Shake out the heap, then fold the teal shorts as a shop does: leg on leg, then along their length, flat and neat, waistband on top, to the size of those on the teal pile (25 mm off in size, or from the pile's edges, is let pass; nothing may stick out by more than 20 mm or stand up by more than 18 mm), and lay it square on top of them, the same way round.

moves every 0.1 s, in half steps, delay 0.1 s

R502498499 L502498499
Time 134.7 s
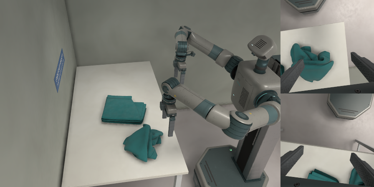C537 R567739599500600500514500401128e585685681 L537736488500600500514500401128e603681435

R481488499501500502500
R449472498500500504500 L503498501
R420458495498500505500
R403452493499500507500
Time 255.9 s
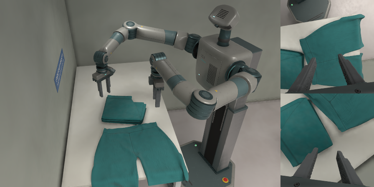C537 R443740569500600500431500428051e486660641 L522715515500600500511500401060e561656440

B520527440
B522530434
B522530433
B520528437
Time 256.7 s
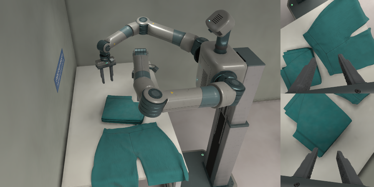C537 R444740606500600500411500455051e509660661 L500715529500600500477500403060e513656445

hold
R502502478500502500500 L488508473500510500500 B500500500
R500508457500504500500 L469520446500518500500
R496516434500504500500 L451532422500524500500
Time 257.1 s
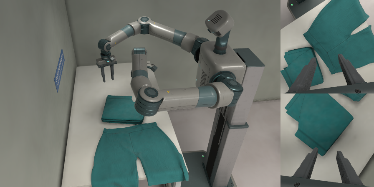C537 R445740607500600500410500457051e510661660 L499716529500600500473500404060e511658443

R494516426500504500500 L444534412500528500500
R497516427500504500500 L446534411500528500500
R500514432500506500503 L448532415500528500500
R501514434 L450532415498528501500
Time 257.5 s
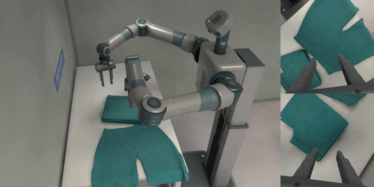C537 R443743597500600500409500459051e506662654 L490721516500600500460501408060e514663435

R498514433501506502500 L448532416499530503500
R497514431499506503500 L448532415499530503500
R498516428498506501500 L448532415500528500500
R499516430498506501500e475508441 L448532415500528500500e525520462
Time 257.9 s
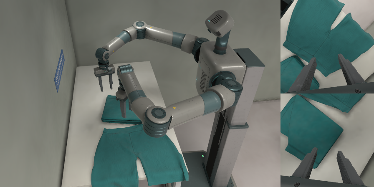C537 R443746585500600500407500462054e501664644 L480727501500600500444500417060e520669424

R499516430500504500503 L448532416498528501500
R498514433500504500500 L446532416499528503500
R498514433500504500500 L448534419499530503500
R498524433498506501500 L444542425498530501500
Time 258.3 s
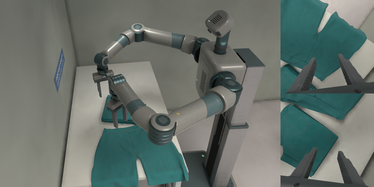C537 R442748575500600500407500464057e499664637 L473732489500600500433501426060e523671420

R499532435 L444552437498532501497
R500540436500504500500 L441560445498532501500
R501542438500504500500 L440564448499532503500
R500544436500504500500 L441564450501532502500
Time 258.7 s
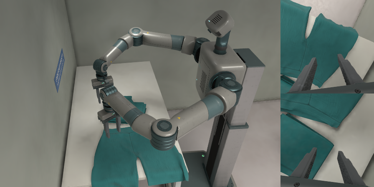C537 R442753564500600500406500467057e496667628 L463740477501600500421501439057e524676418

R502544436501504502500 L440562448501532502500
R500544436499504503500 L441562450499532503500
R503544437498504501500 L440562451499532503500
R501544438498504501500 L440564451499532503500e479530532
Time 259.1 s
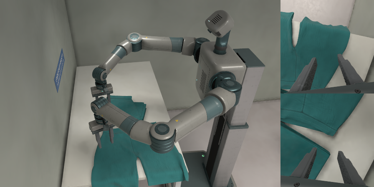C537 R441761553500600500405500469057e494672618 L453751469501600501411501454057e523682420

R501542438500504500500 L440564451498532501500e479524536
R501544438500504500500 L441564450498532501500
R502540440501504502500 L443560453499532503500
R502528458 L461540466499522503500
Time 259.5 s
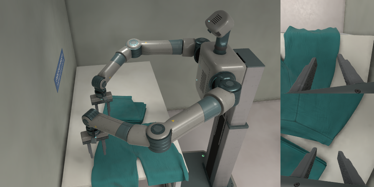C537 R441768542501600500404501471057e493678607 L443762460501600501404501471057e520686424

R502514478 L480522484
hold
R504500503498500501500
R504498503 L502496504
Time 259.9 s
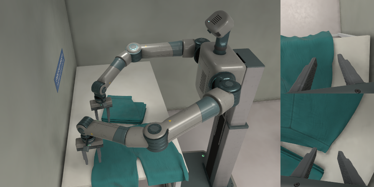C537 R441772537500600501404500472057e493681601 L438768455500600500402500481057e518689428

hold
hold
hold
R502498504 L500496504
R503498505
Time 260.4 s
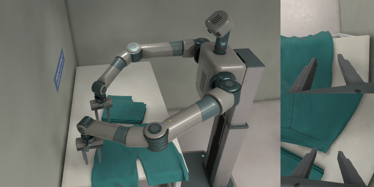C537 R441772537500600500404500472057e493681602 L437768455500600500402500481057e518689428

hold
hold
hold
hold
R501526506500512500497 L498532496500502500500
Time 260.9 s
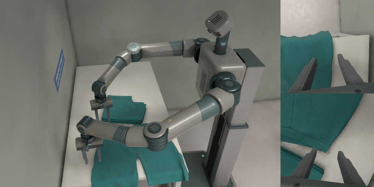C537 R441772537500600500404500472057e493681602 L437768456500600500402500481057e518689428

R498556510500524500500 L491568491500502500497
R497580515500532500500 L486598487
R493588517500536500500 L484608483
R493590517500536500500 L484608483498502501500
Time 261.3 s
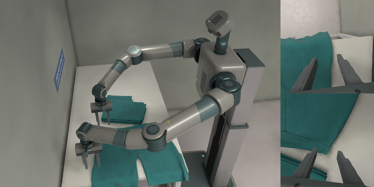C537 R441781538500600500401500485054e493686601 L435779454501600501402501482054e517694431

R495586516498536501500 L487602484
R499568512499526503497 L493580490
R502546508 L497554495
R502530504 L502534499
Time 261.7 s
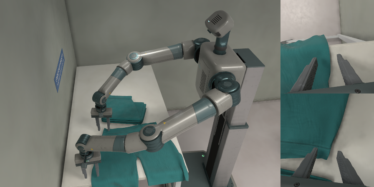C537 R439795541500600500400500503051e494695599 L433795452501600500402501482054e515703439

R502526504 L503526501
R501524502500500500500 L503522501
R501522502 L504522503
R504516503 L504514503
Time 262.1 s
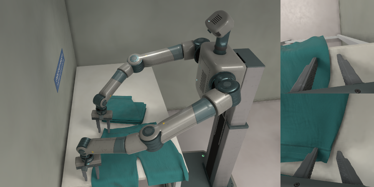C537 R439800541500600500400500504051e495699597 L433800451500600500402500482054e514707442

hold
hold
L504500503
hold
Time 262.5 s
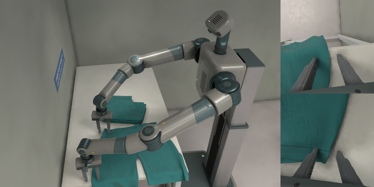C537 R439801541500600500400500504051e496700596 L433801451500600500402500482054e514708444

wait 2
R505502502500500500496 L506500503501500502495
R507502501500500500490 L508500502501500502489
R510502502 L511500503
R510502502501500502495 L511500503500500500494e499498503
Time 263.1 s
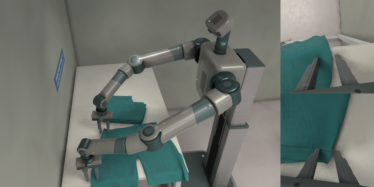C537 R440801541500600500400500504041e496700596 L433801451500600500402500482043e514708443

R510502502 L513500502e498494501
R510502502500500500493 L511500503500500500495e499498503
R511502503 L513500502
R511502503498500501495 L513502502500500500493
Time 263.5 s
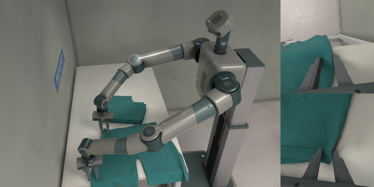C537 R441801541500600500400500504028e496700597 L434801452500600500402500483031e515707441

R513502502 L513502502
R511502503500500500494 L511502503500500500494
R511502503500500500500 L514502504
R511502503500500500495 L513502502500500500494
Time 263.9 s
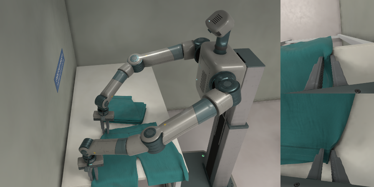C537 R442801541500600500400500504018e495699599 L435801452500600500402500483019e516707439

R513502502 L513502502
R513502502500500500495 L513502502500500500495
R513502502 L513502502
R512502501 L513502502
